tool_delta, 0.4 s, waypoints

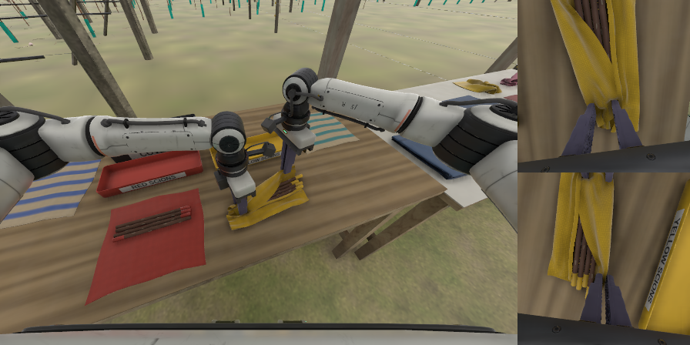R 89 416 384, 0 100 0, -46 0 89, 6. L -55 450 266, 0 100 0, 46 0 -89, 29. Base. Head 0 49. Camera 470, 0 75 66, 100 0 0

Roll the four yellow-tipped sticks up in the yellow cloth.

R500500500500500500501 L500501500500500500491 B500500500 E500500
